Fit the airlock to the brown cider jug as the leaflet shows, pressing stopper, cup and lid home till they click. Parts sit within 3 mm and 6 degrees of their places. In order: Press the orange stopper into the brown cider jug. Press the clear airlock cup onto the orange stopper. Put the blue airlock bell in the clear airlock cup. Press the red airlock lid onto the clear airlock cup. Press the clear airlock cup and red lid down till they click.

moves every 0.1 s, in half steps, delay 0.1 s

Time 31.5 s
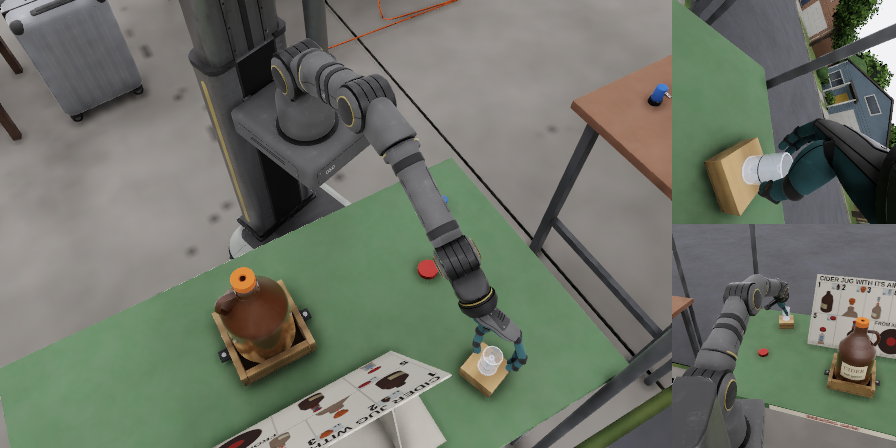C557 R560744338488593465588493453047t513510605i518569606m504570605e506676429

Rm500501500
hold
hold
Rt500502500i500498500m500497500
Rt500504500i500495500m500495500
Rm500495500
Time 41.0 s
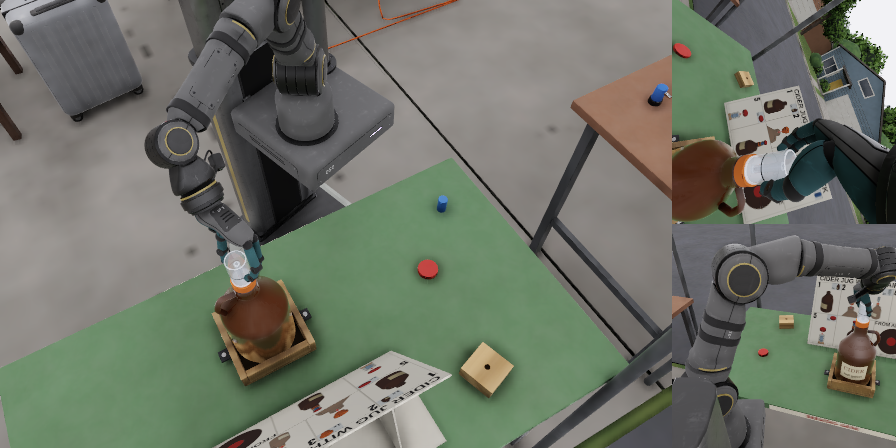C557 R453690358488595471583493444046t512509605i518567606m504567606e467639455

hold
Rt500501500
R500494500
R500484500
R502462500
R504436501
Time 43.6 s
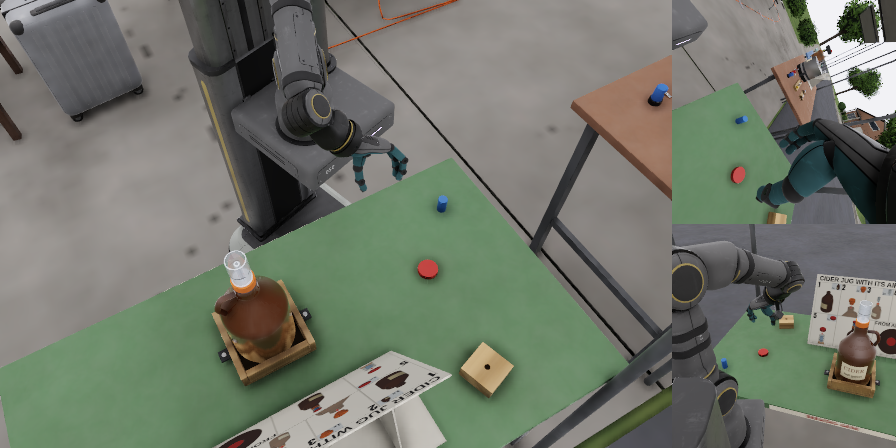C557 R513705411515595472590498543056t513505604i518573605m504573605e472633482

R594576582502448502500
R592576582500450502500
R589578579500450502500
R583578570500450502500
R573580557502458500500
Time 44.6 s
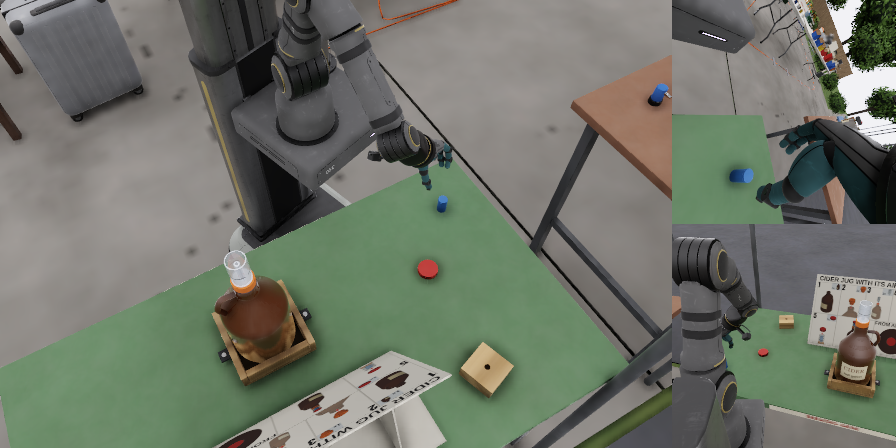C557 R544735435524596485555499584056t513505604i518573605m504573605e484637463

R504510499
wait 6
R498498498
hold
hold
hold
hold
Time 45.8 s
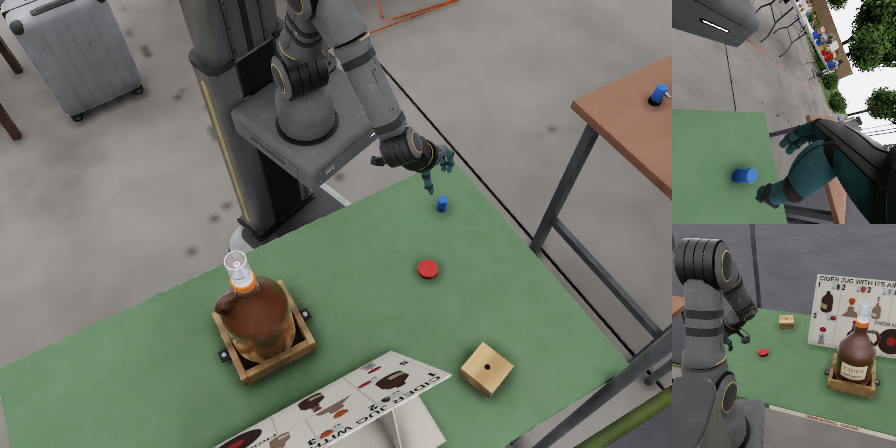C557 R545738435525596484555500584056t513505604i518573605m504573605e485637461

R500500500t500499500i499501500
Rt500496500i498505500m499490497
Rt500491500i497510500m500471483
Rt500487499i496513499m501466468
Rt500488499i496511498m502474464
hold
Ri499502499
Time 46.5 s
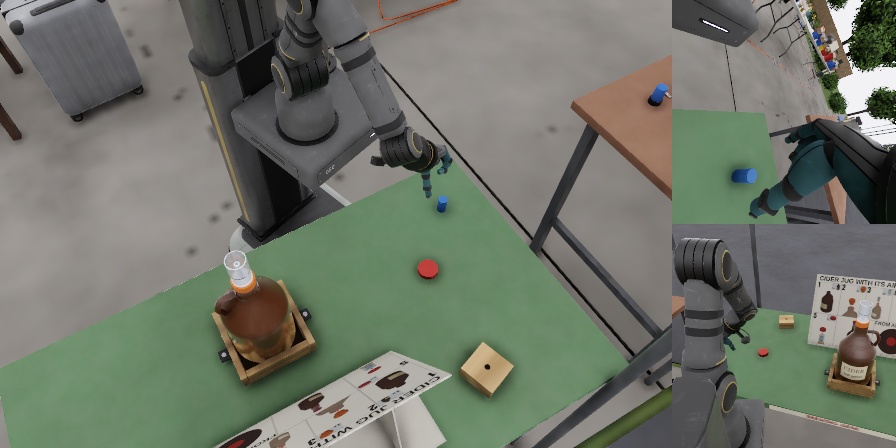C557 R545738435525596484555499584059t512491604i513588604m505538572e485637461

Rm500499495
Rm500500496
R503510497t500509501i500496501
R508530493t500515501i500491501
R512552490t500515501i500488500
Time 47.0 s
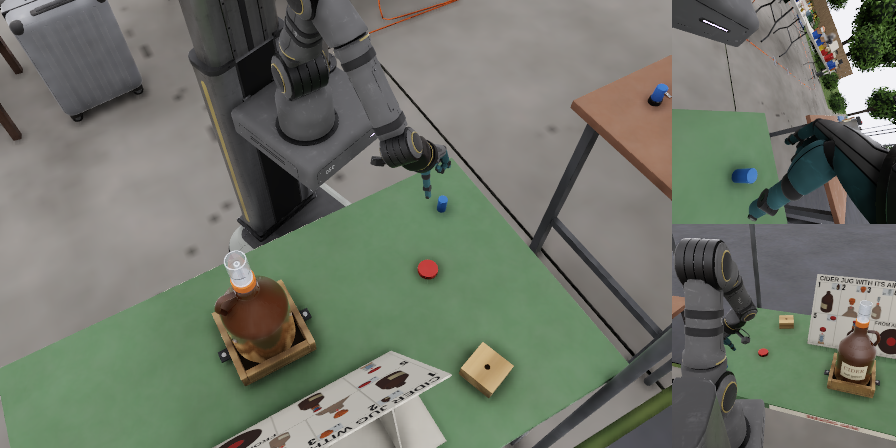C557 R545739435525596484555499584054t513494604i513583606m505536563e485638461

R517568487t500511500
R518572485t500511500
R517566487t500506500i500495499
R512550490t500505500
Ri500495500
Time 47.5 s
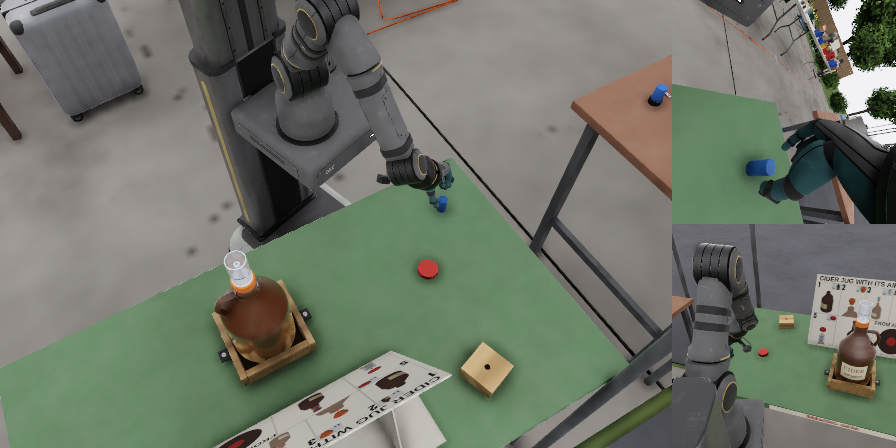C557 R548751433525596485555499584030t513511605i513571605m505536562e490643451

R503512497t500499500i500499500
Rt501507499i501492499m500500499
Rt500501500i500498500m500501500
Rt500507499i500492499m500500499
R500500500t499498500i499502500m500500501
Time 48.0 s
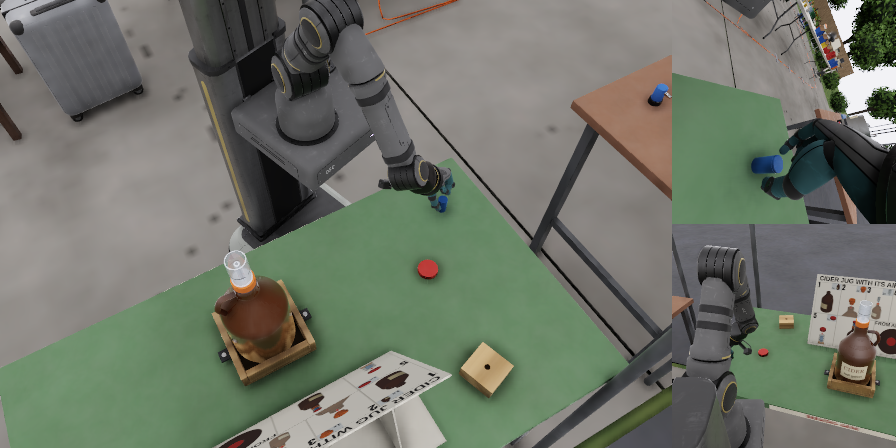C557 R549753433525596484555500584021t513516604i513562605m505537562e492645449

Rt500498500
hold
hold
R500500500
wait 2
Rt500505500i500495500
hold
Rt500505500
Rt500504500i500496500
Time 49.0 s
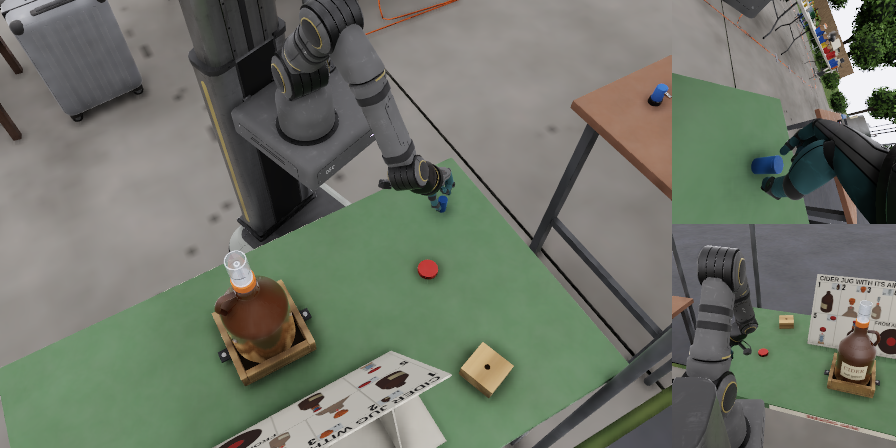C557 R549754433525596484555500584021t513516604i512563605m505537563e492645449

Rt500504500i500496500
Rt500504500
Rt500504500i500496500
Rt500504500i500496500
Rt500504500
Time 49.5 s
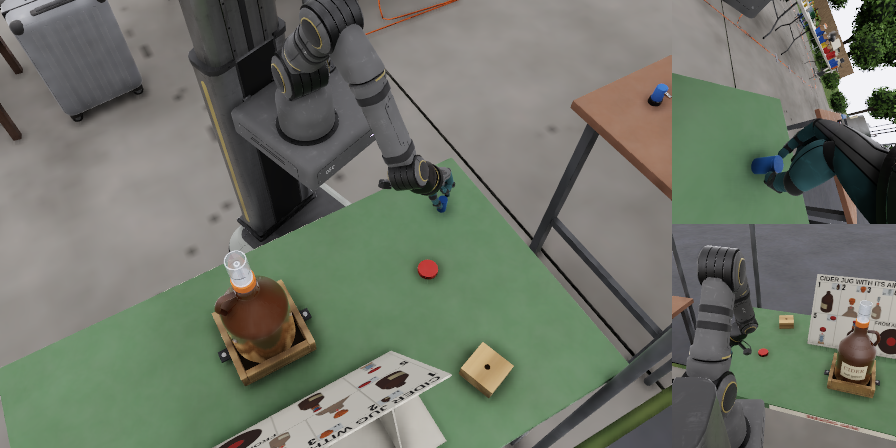C557 R549754433525596484555500584013t513522604i513557605m505537563e492645449

Rt500504500i500496500
Rt499504500i500496500
Rt500502499i501497499m500500499
Rt500504499i501495499m500500497
hold
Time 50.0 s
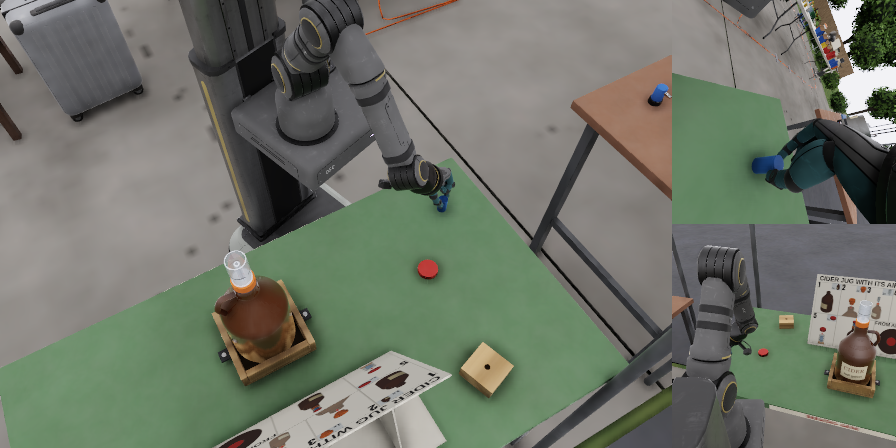C557 R549754433525596484555500584009t513524605i513555605m505537562e492645449

R500492500t501507499i500495499m500500497
R500480500m500500497
R495456497
R488430491i501495499m500500497
R474408480500506500500
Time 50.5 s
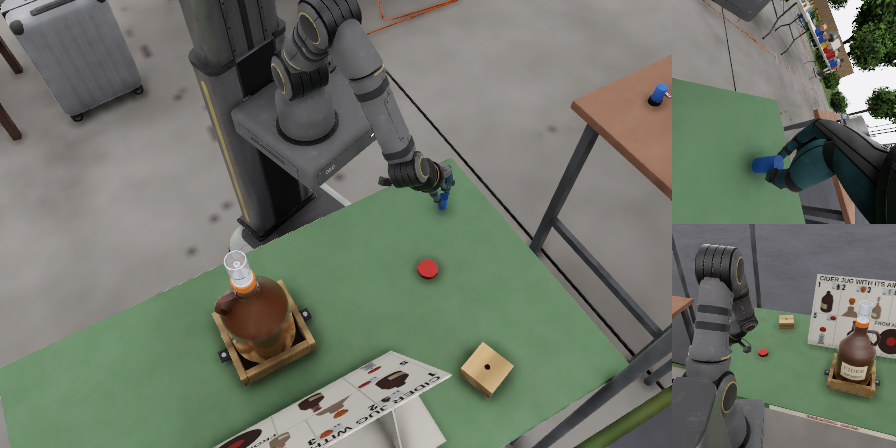C557 R548750433525596484555500584008t513525605i513554605m505537558e491644450

R454396465500518500500
R435392451500526500500
R421396439500532500500
R414400434500534500500
R411404431500534500500
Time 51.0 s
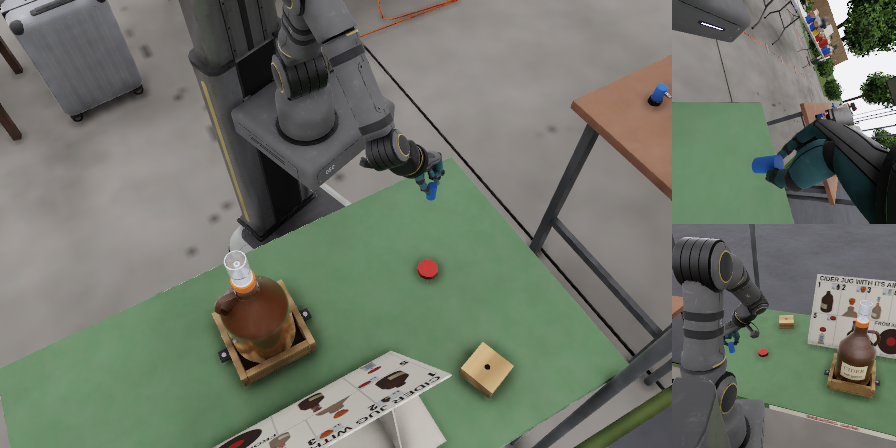C557 R537729424522595480567500574008t513525605i513555605m505537556e480636465

R409406431500534500500
R409406431500534500500
R409406431502534500500
R409406429502534500500
R409406429502532502500
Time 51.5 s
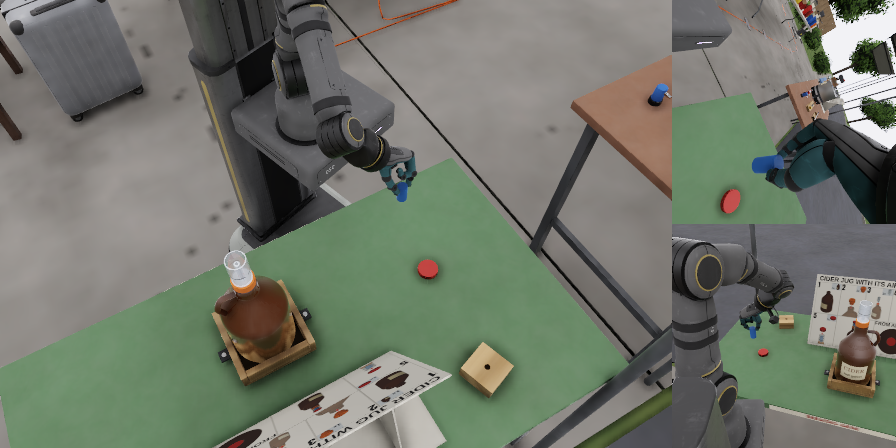C557 R521712411518595476581499559008t513525605i513555605m505537556e475634473

R409406429500532502500
R409406431500532502500
R409406431500534500500
R411408431500534500500
R411408429500534500500
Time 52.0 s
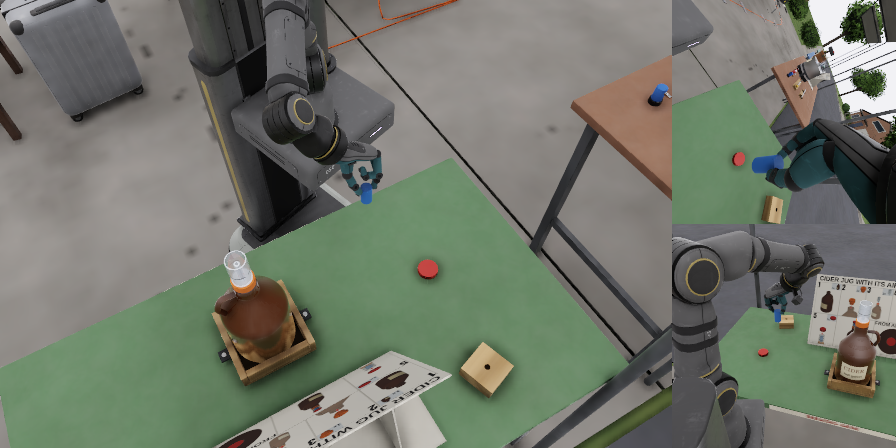C557 R503694398512596473592499540008t513525605i513555605m505537556e472634474

R409408429500534500500
R410408427500536500500
R406412426500538500500
R404418423500540500500
R400426423500540500500
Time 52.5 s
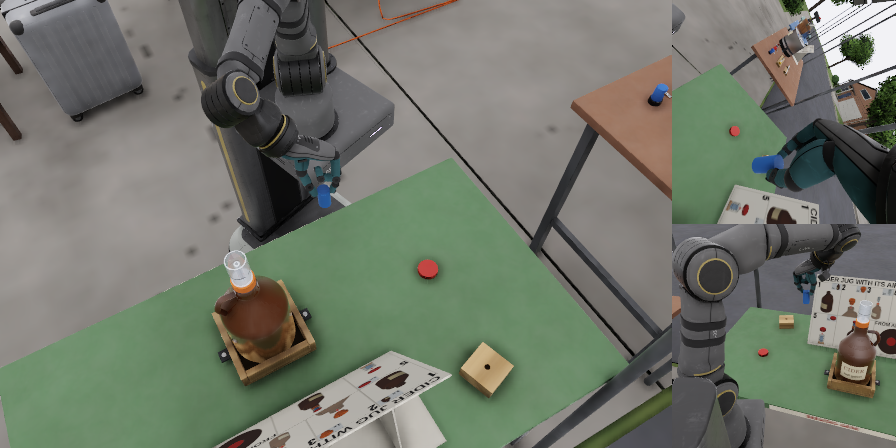C557 R483674382505596471599499514008t513525605i513555605m505537556e471635465

R397436420500536502500
R394452415498532502500
R389472412498530502500
R394494415498530500500
R404512423500528500500
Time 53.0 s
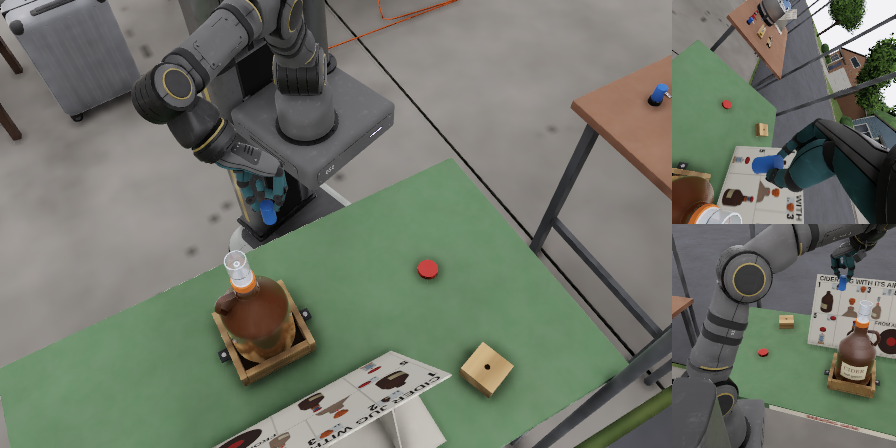C557 R464665368499596471600500494008t513525605i513555605m505537556e468640452

R427524441500522500500
R453530461
R476528480
Rt502505498
R498508498498502500500
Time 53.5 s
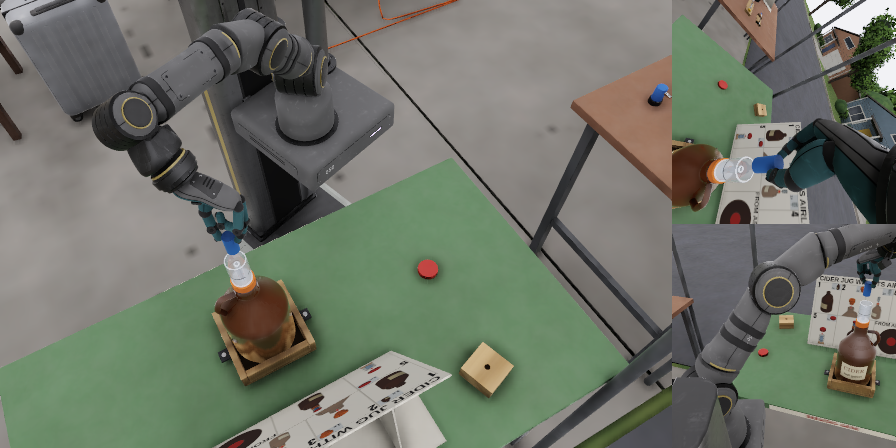C557 R452670359495596471598500482008t513525605i513555605m505537556e461648441

R500502498
hold
hold
hold
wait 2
R502498498
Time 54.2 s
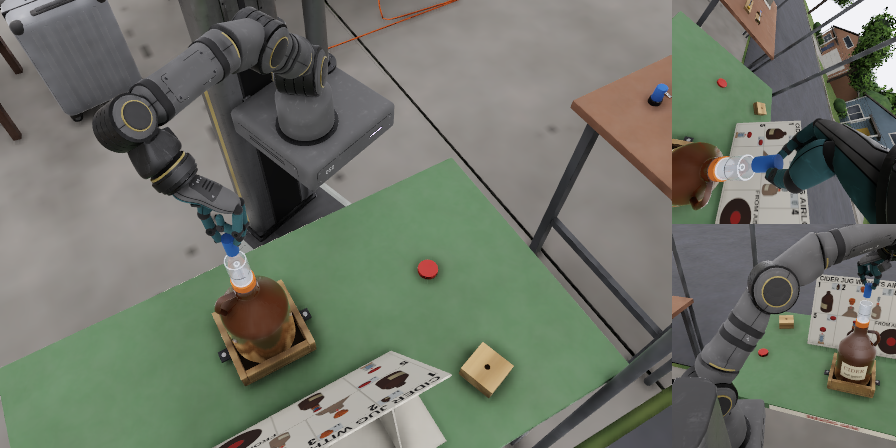C557 R452670359495595471598499482008t514525604i513554605m505537556e461648441

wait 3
R500516498498500500500
R498530498496500499500t499505499i500494498
R498542498
R498542498
R500540498
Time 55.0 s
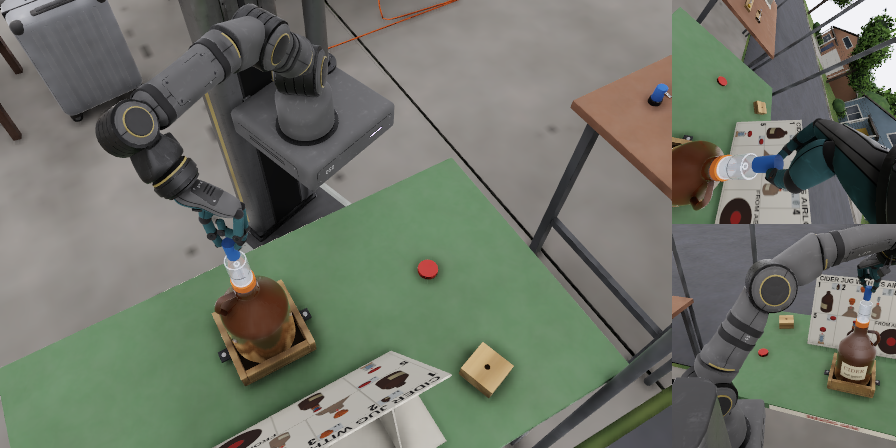C557 R452673358496595469598498481008t514525604i513554605m505537556e462647442

R502540500
R502538500
R502532500
R500522500
hold
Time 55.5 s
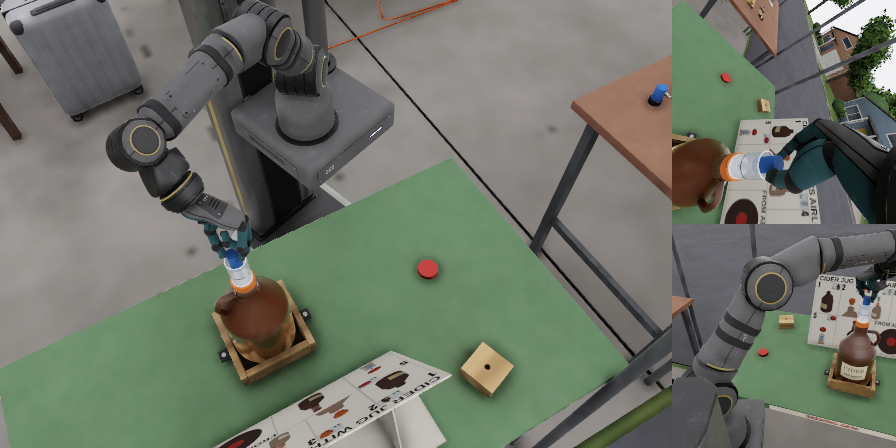C557 R452681358496595469598498482008t513525604i513554605m505537556e463646443

hold
hold
hold
Rt500503500i500498500
Rt501500500i500499500
Rt500499500i500501500
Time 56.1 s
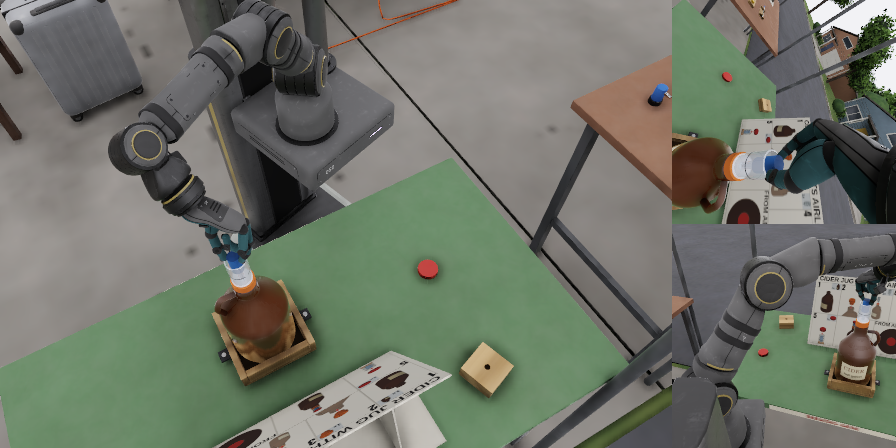C557 R452683358496595469598498482009t513524605i513554605m505537556e463646444

Rt500498500i500502500
Rt500498500i500503500
Rt500497500i500503500
Rt500491500i500511500m500500502
R502500498t500486500i500519500m500500504
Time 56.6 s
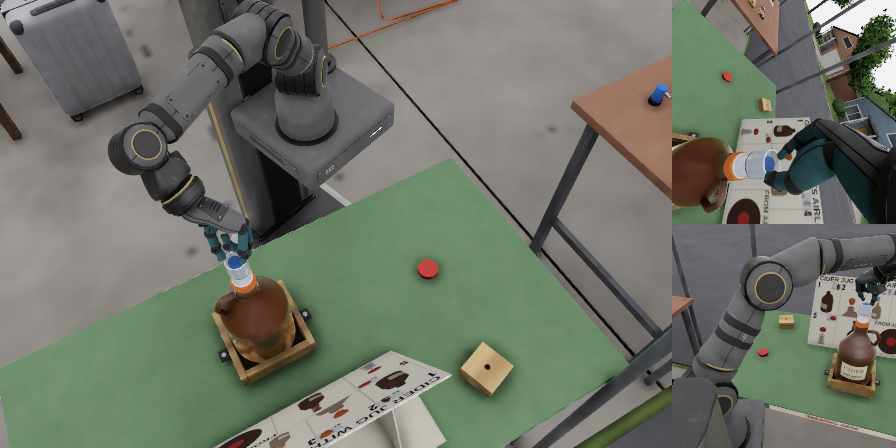C557 R452683358496595469598499482013t513521605i513556605m505537556e463646444

Rt500483500i501527499m500500504
Rt500485500i501529498m500500504
Ri501525497
Ri501517496
Rm500500501
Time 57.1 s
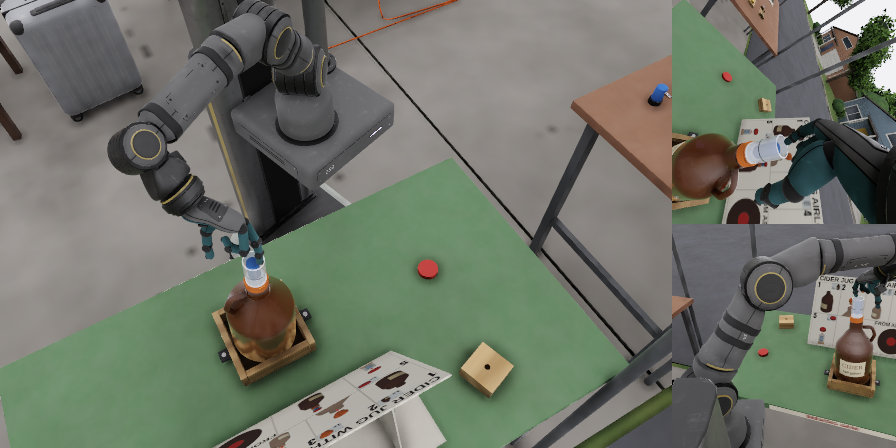C557 R452683358496595469598498482050t513501605i514590603m505537562e463646444

Ri499492502
Ri499487504
Ri499487504
hold
Ri500497500
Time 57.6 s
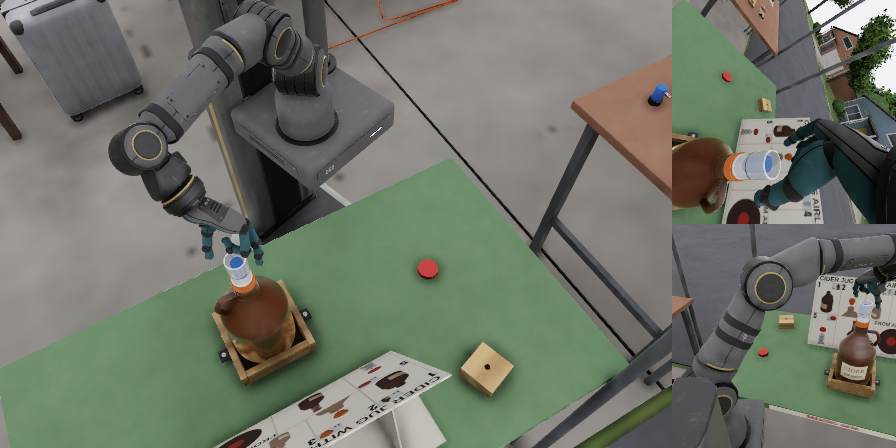C557 R452683358496595469598498482045t513501605i513580605m505537562e463646444

hold
Ri500499500
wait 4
R502480500t500499500i500501500
R506460501500498500500
R528442512500494500500
R557440527500488500500
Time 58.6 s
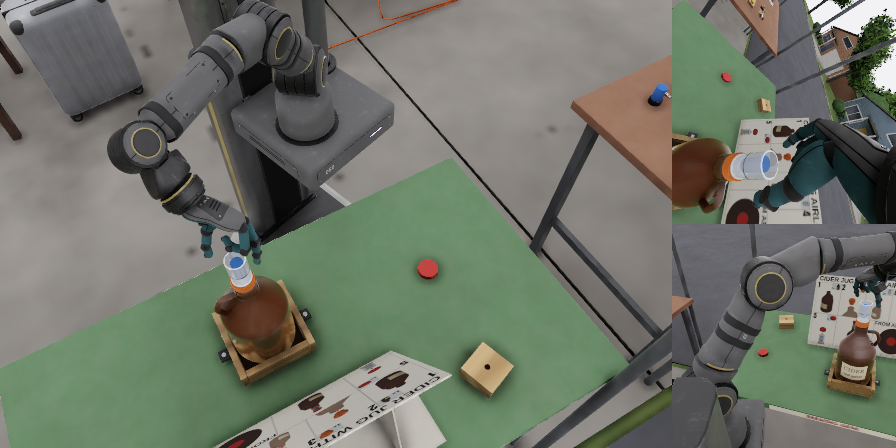C557 R452681358496595469598499482045t513500605i513578606m505537562e463646444

R591454543500480500500
R615476554500476500500
R624506558500474500500
R628530561500472500500
R622554560500470500500
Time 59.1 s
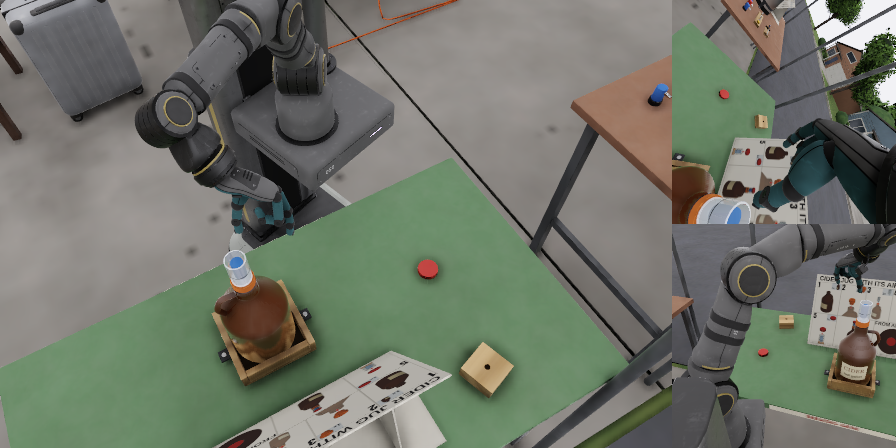C557 R468673366499595468600499493046t513500605i513578606m505537562e468640452

R616570559502466500500
R608584557502466500500
R603594554502466500500
R597602552500468500500
R595606552500468500500
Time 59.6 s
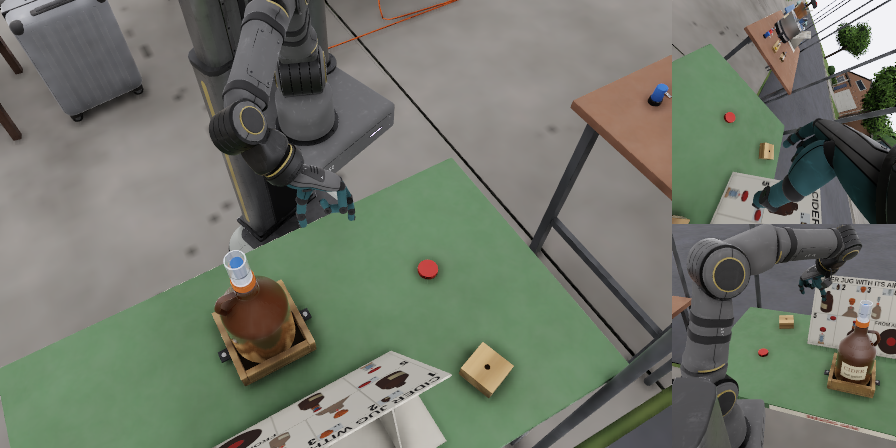C557 R490686377505595469599499514046t513500605i513578606m505537562e472636462

R592606549500470500500
R592608549500470500500
R592608549500470500500
R590608549500470500500
R592608549500470500500
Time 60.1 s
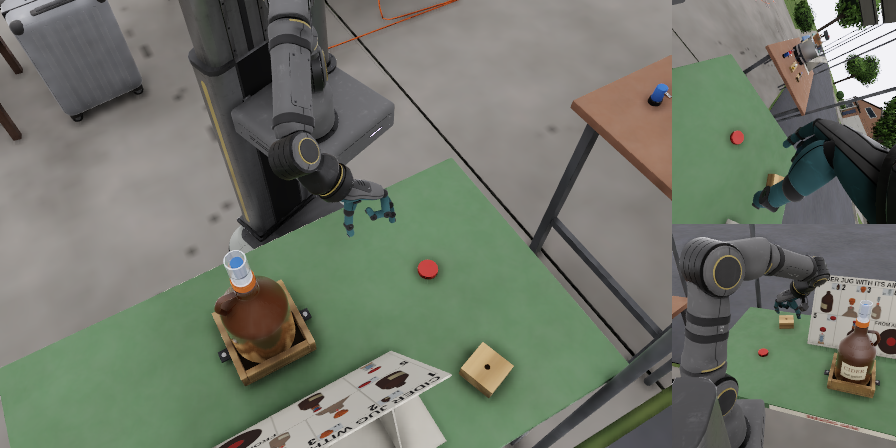C557 R508707387512595470594499534046t513500605i513578606m505537562e475636462

R590610549500470500500
R588612544500470500500
R583612539500470500500
R572610526500476500500
R556602515
